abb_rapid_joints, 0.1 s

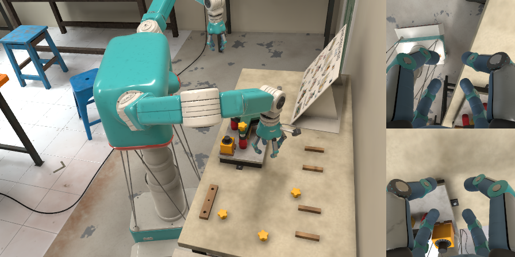R joints 116 67 -121 105 -65 62 31, 460 -296 137, 0 1 -100, -97 -24 0, 50, tips 0 -31 123, 31 0 123, 0 32 123, -31 0 123. L joints 103 93 -86 130 -69 85 96, 337 323 212, -1 0 -100, 77 63 -1, 41, tips 0 27 123, 27 0 123, 0 -27 123, -27 0 124. Torso joints 395. Base. Camera 290 -1119 983, -7 75 -66, 99 -2 -13
T_ROB_R: MoveAbsJ [115.8,67.5,-120.5,104.8,-65.2,61.9,31.2], vmax, fine, tool0;
T_ROB_R: g_MoveTo 49.8;
T_ROB_R: Set_thumb [0.0,-31.4,123.2];
T_ROB_R: Set_index [30.8,0.0,123.1];
T_ROB_R: Set_middle [0.0,31.7,123.1];
T_ROB_R: Set_ring [-31.2,0.0,122.8];
T_ROB_L: MoveAbsJ [103.2,92.7,-86.5,130.1,-68.7,84.6,95.7], vmax, fine, tool0;
T_ROB_L: g_MoveTo 40.5;
T_ROB_L: Set_thumb [0.0,27.1,122.9];
T_ROB_L: Set_index [27.4,0.0,123.1];
T_ROB_L: Set_middle [0.0,-26.9,122.8];
T_ROB_L: Set_ring [-27.1,0.0,123.5];
Set_torso [395.0];
Set_base [0.0,0.0,0.0];

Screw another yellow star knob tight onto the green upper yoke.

T_ROB_R: MoveAbsJ [110.6,68.4,-117.3,100.1,-66.7,63.7,6.1], vmax, fine, tool0;
T_ROB_R: g_MoveTo 49.7;
T_ROB_R: Set_thumb [0.0,-31.9,122.9];
T_ROB_R: Set_index [30.7,0.0,123.2];
T_ROB_R: Set_ring [-31.1,0.0,122.8];
T_ROB_L: g_MoveTo 41.2;
T_ROB_L: Set_thumb [0.0,27.1,123.8];
T_ROB_L: Set_index [28.0,0.0,123.0];
T_ROB_L: Set_middle [0.0,-27.0,122.7];
T_ROB_L: Set_ring [-26.8,0.0,123.5];
